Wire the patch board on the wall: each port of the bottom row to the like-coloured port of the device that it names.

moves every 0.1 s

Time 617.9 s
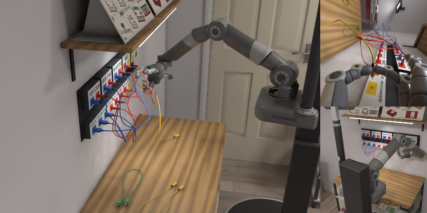C525 R483689712461521410495402479002t500484656i530595676m500510660r470563678e577618730

R489500502499500500500
R484500503
R483500503
R484500502
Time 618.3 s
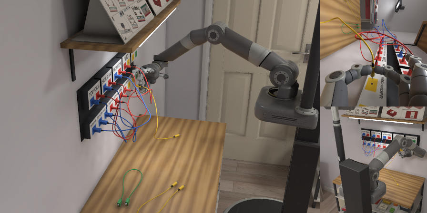C525 R476689713461520410495402480002t500484657i530595676m500510660r470563678e575623731

R488500502
R491500502
R492499502
R493499502500501500500
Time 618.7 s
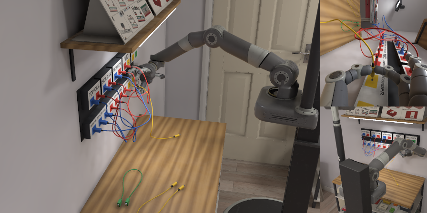C525 R472689714461520410496402480002t500484657i530595676m500510660r470563678e574628732

R494500503
R496499503
R497499505
R498498507
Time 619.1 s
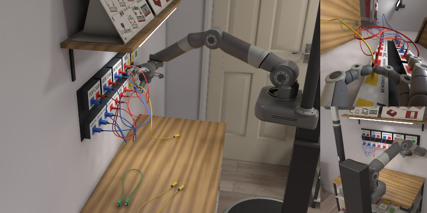C525 R471689714461520410495402480002t500484657i530595676m500510660r470563678e573630732

R499498507
R500499505
hold
R500499504
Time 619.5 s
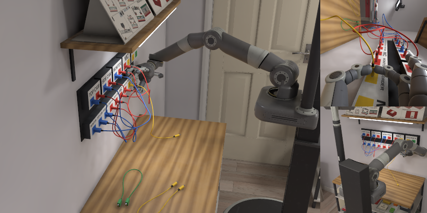C525 R470689715461520410495402480002t500484657i530595676m500510660r470563678e573630733

hold
hold
R498499504
R497499504
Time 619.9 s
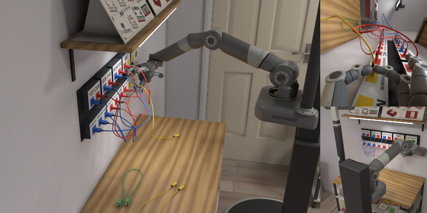C525 R470689716461520410495402480002t500485657i530595676m500510661r470563678e573631733

R495499504500502500500
R493499503
R493499503500502501500
R493500503
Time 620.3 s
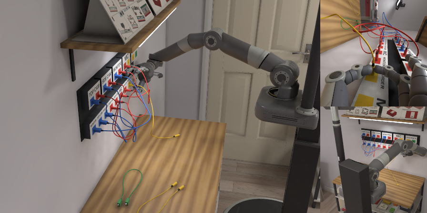C525 R469689716460520411495402480002t500485657i530595676m500511661r470563678e573631733

hold
hold
hold
R495499503
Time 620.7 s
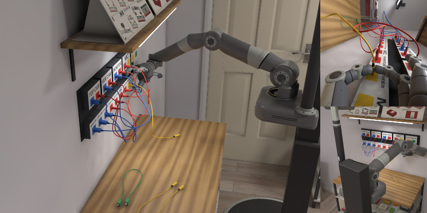C525 R469689716460520411495402480002t500485657i530595676m500511661r470563678e573632733

hold
R494499503
hold
hold
R498499501
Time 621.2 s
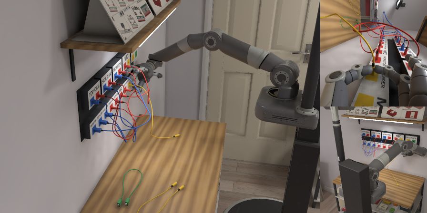C525 R469689716460520411495402480002t500485657i530595676m500511661r470563678e573632733

R501499499
R502500499
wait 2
Rt500509494m500484490
Rt500499500m500499500
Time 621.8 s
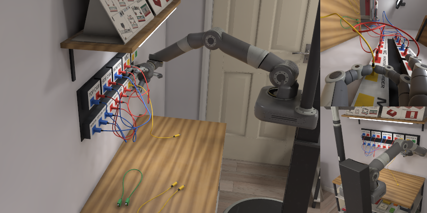C525 R469689716459520411495402480003t500485657i530595676m500511661r470563678e573630733

Rt500498500m500501500
Rt500497500m500503500
Rt500497500m500504500
R500500499t500493500i500509496m500508499r500517499
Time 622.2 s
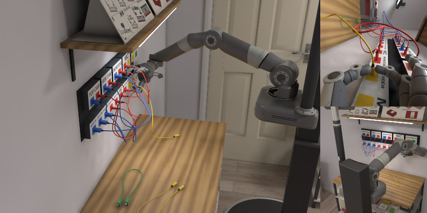C525 R469689716459520411495402480009t500482657i530595676m500514661r470563678e573630733

Rt500489500i500519490m500511499r500536494
Rt500493501i500520489m500508499r500545490
Ri500517488m500504500r500534489
Rt500500502i500512490r500526488
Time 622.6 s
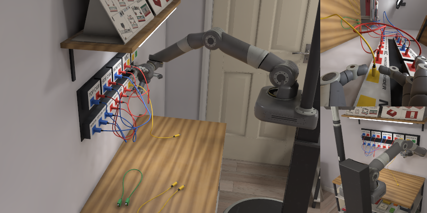C525 R469690715459520411495402480025t500474657i530616664m500523660r470597675e573630732

Ri500509492r500521487
Rt500501500i500507495r500525484
Ri500504497r500529480
Rt500501499r500531478
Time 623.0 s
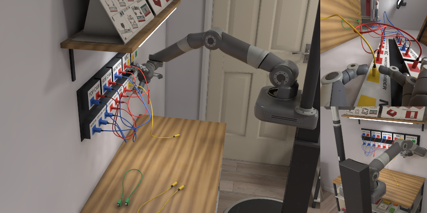C525 R469691716459521411494402479025t500475658i530624657m500523660r470599675e573630732

Rr500534475
Rr500535472
Rr500537469
Rr500538468
R500492502r500540465
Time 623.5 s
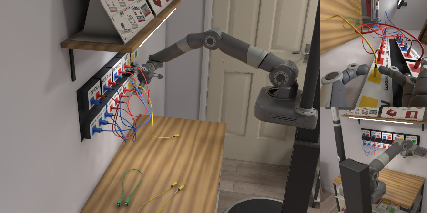C525 R469691715460522411493403479024t500475658i530624657m500523660r470603673e573630732

R501491504r500541460
R503490508r500543457
R506489514r500544456
R511488520r500545453
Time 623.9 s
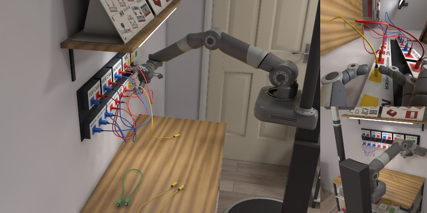C525 R470692717461524411492403477024t500475658i530624657m500523661r470605672e573630733

R518486523r500546451
R529484520
R541482515
R551484508r500528467
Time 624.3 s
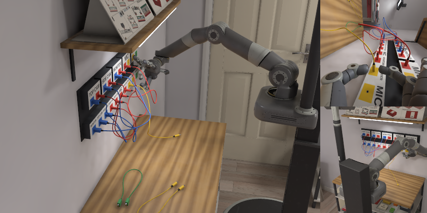C525 R481686725459522412493403478024t500475658i530624657m500523661r470636645e579621736

R554498499r500496504e520466498
R554500490499499501500r500491510
R557499483501498502500
R554501478506497506500r500495506
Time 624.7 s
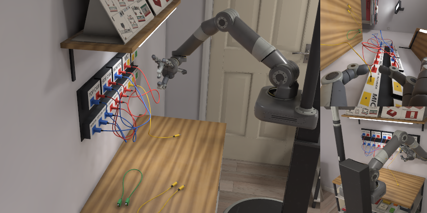C525 R505685722458521412497402479024t500475658i530624657m500523661r470628654e588605733

R545506474511495511500r500497503
R535511468516492516500
R526514466521490521500
R521516465525488524500e501480459
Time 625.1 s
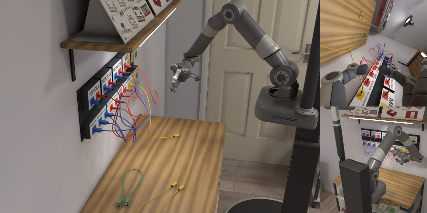C525 R520689709459531414523412458024t500475658i530624657m500523661r470626656e592593721

R517517464526486525500e501482457
R515517463527484526500
R515518463527482526500
R516517462527481525500
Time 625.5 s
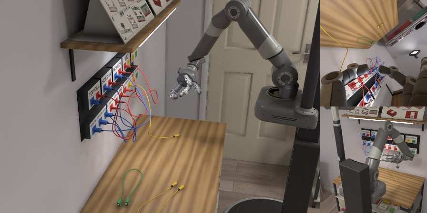C525 R527697693462548421563451440024t500475658i530624657m500523661r470625657e594586703

R516517461528479525500
R516518460528476525500
R515518460528474524500
R514518460527473522500
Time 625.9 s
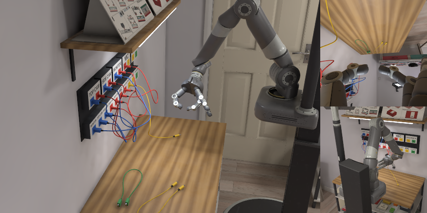C525 R534706676466565432591504459024t500475658i530624657m500523661r470625657e601579687

R513518460526471520500e517492466
R511518461526469519500
R507519462525468517500
R503518462524467516500
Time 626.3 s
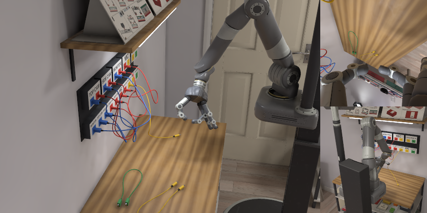C525 R539714659473580446591539512024t500475658i530625657m500523661r470625657e608577673

R500518463524466515500
R497519463523465514500
R495519464522464511500e501512462
R493519464521464509500e500516458
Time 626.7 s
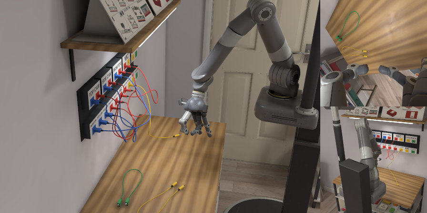C525 R538723643480591464560541569024t500475658i530625657m500523661r470625657e609580659

R493519464520462508500e500519457
R493519464520461506500e500522456
R492519464519461504500e500526456
R493520464517461502500e500530457
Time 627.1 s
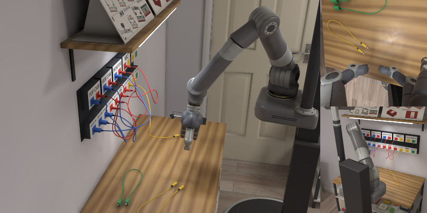C525 R535731630487597480512521597024t500475658i530625657m500523661r470625657e609590639

R493520464516460499500
R493519465516460498500
R493520467514464497500
R493522470511468495500
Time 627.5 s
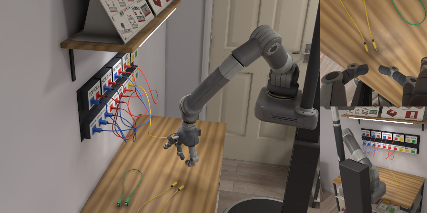C525 R532741613496600502447496585024t500475658i530625657m500523661r470625657e607605623

R492523475508476496500
R492524480505484497500
R493523485502492498500
R493521490500497500500
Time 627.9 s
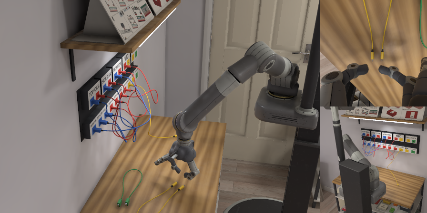C525 R528751603500599511426493567024t500475658i530625657m500523661r470625657e602619617

R496515494
R498507498
R499502499
hold
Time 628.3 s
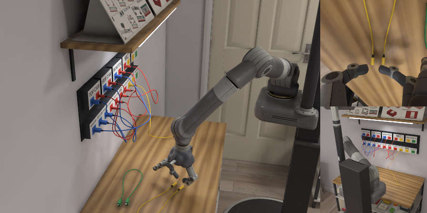C525 R527755602499599510425493566024t500475658i530625657m500523661r470625657e601623616

hold
hold
R500501501
R499505500501500499500
R498512500
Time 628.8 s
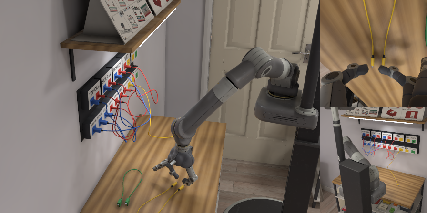C525 R527756602500599510425493566024t500475658i530625657m500523661r470625657e600624616

R498517499501500499500
R499519499501500499500
R500519499501499499500
R500516499
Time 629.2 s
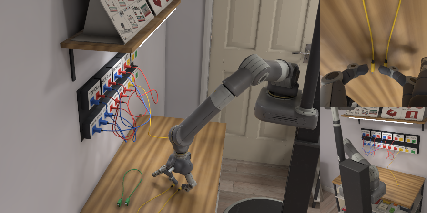C525 R526765601501599512425493566024t500475658i530625657m500523661r470625657e597631614

R502513499500500500500
R505508496
R507503494
R508502493
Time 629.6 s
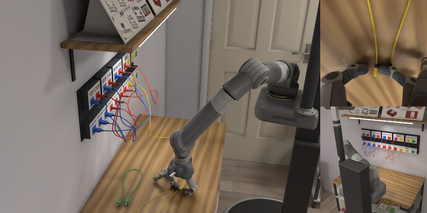C525 R528768600501599512425493566023t500476658i530625657m500522660r470625657e598634613

R508501493
R506501495
R503501497
R502501499
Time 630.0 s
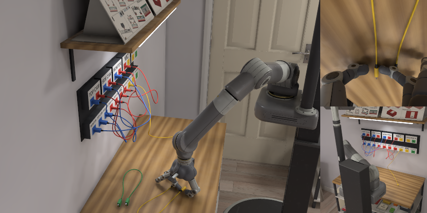C525 R530768598501599512425493566023t500476657i530625657m500523660r470625657e599634612

hold
Rt500498502
hold
Rt500497502
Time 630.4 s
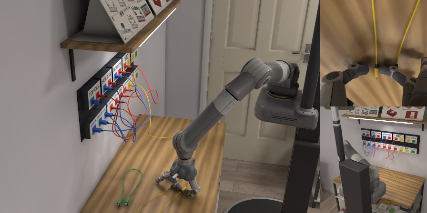C525 R531768597501599512425493566023t500477657i530625657m500523660r470625657e599633612

R500502501500499500500
R500503502500497500500t500497502
R500505504500496500500
R500506505501496500500
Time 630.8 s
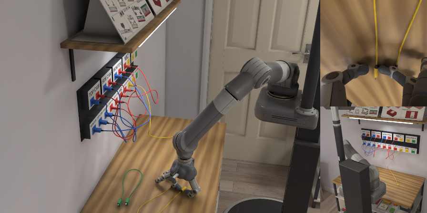C525 R530769597501599511423494563023t500476657i530625657m500523660r470625657e599633612

R500506505501497500500t500497503
R500506505501498500500
hold
Rt500497504
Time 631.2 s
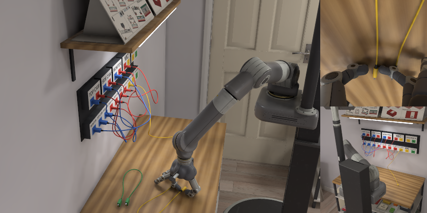C525 R530769598501599511421494561024t500475657i530625657m500523660r470625657e598633613

hold
hold
R501507506
R501507507t500498504
R501507508502499500500
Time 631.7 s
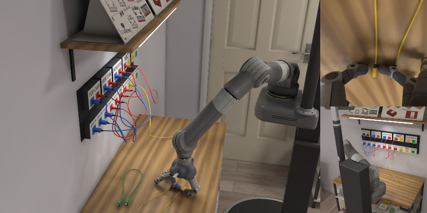C525 R530768598501599511421494561025t500475657i530625657m500523660r470625657e598633613

R501507507
R501507506t500498504
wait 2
Rt500502503m500495500
Rt500504501
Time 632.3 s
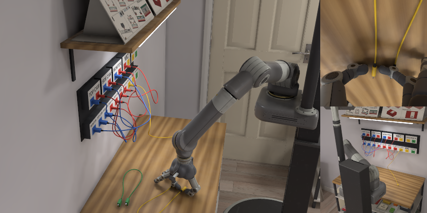C525 R530768599501599511420494560024t500475658i530625657m500522660r470625657e598633613

Rt500504500m500495499
Rm500495499
Rt500502501m500495500
Rm500495500
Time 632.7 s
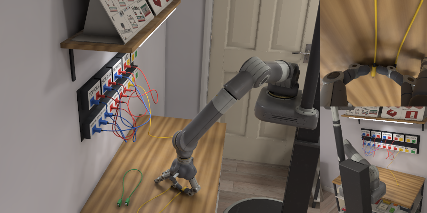C525 R530769599501599512420494560013t500479656i530625657m500516660r470625657e598633613

Rt500497502m500496501
Rm500495501
hold
Rm500495500
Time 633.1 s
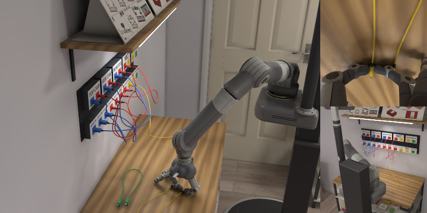C525 R530769600501599512420494560009t500478656i530625657m500511660r470625657e598633613

Rt500503501m500496498r500499501
Rt500511497i500494505m500485491r500496503
Rt500518492i500493506m500476482r500493506
Rt500519491i500493506m500473479r500492507
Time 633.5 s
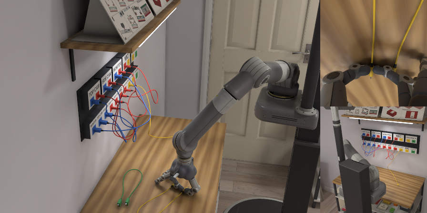C525 R530769599501599512420494560004t500480655i530621660m500507658r470621660e598633613

Rt500519491i500492506m500473480r500492506
Ri500492506r500492506
Ri500492506m500472480r500492506
Ri500492505r500492505
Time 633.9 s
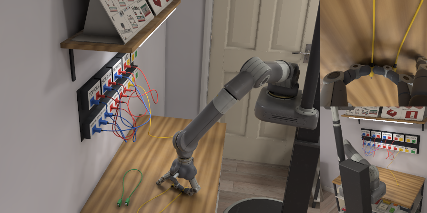C525 R530769599501599512420493560003t500481656i530615665m500508659r470612667e599633613

Ri500492505r500492505
Ri500492505r500496503
Ri500492505r500494503
R500505503
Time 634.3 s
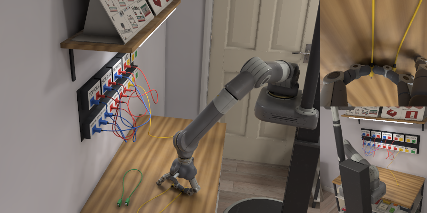C525 R530769600500599512420492560003t500481656i530612666m500507659r470607671e599633612

R500504503i500492505r500501499
R501501502i500492505
R502496501i500492505
R501487501
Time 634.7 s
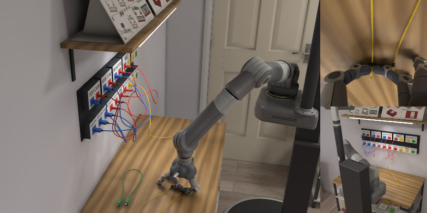C525 R530768600500599513420492560002t500482656i530608669m500508659r470603673e600632612

R500479501t500518489i500492505m500472478
R500476501i500492504
R501478500
R500484500
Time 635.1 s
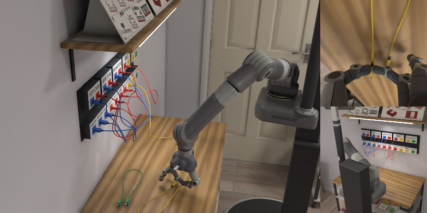C525 R530759600500599512420493560002t500482657i530598675m500508659r470603673e601625614

R500492500i500496501
R500497500
hold
hold
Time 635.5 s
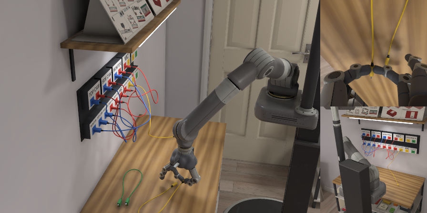C525 R530756600501599513420493560002t500482657i530594676m500508659r470603673e602624615

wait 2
R500497501
R501492502500501500500
R501481505499502500500
R502471508499504501500
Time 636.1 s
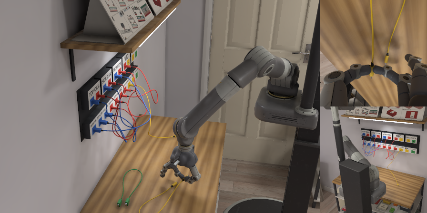C525 R530752601501599512421493561002t500482657i530594676m500508659r470603673e603621616

R504465515497511503500
R506464520494518504500
R506464525491526504500
R507466528489532504500
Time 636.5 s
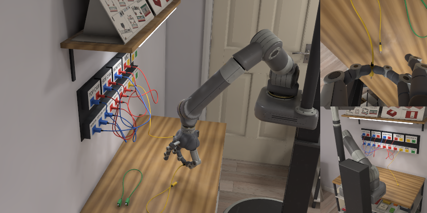C525 R532737609497600504440496580002t500482657i530594676m500508660r470603673e609605623

R508468529488534504500
R509468529488534503500
R509468530487535501500
R508468530486535499500
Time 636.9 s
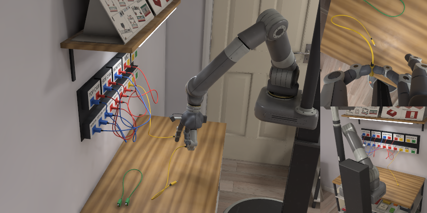C525 R536723621490599487489512599002t500482657i530594676m500508660r470603673e616588637

R508469531485534498500
R508469530484533496500e516474537
R508468530484533495500e517477537
R508469529484532494500
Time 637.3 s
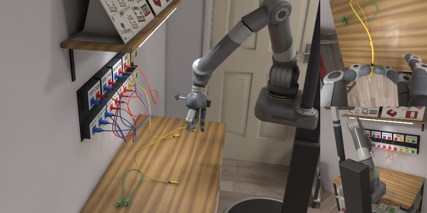C525 R539708634483594471540534585002t500482657i530594676m500508659r470603673e623576654

R508469530483531492500
R508469530482531491500
R508469529482531489500
R508469529481530488500
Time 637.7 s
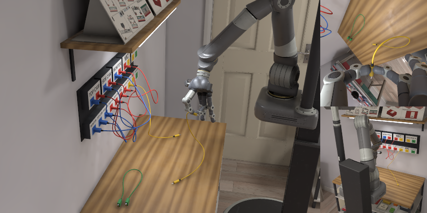C525 R543695647477587455578544544002t500482657i530594676m500508659r470603673e632568672

R508469529481528487500
R508469530480527486500
R508469530480527484500
R508469529479526483500
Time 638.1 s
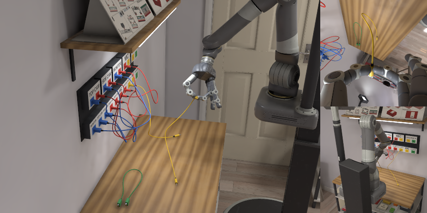C525 R547680660472576442595530494002t500482657i530594676m500508659r470603673e642565687

R508469529479525482500
R507469529479523481500
R507469529478522480500
R507470529477521480500
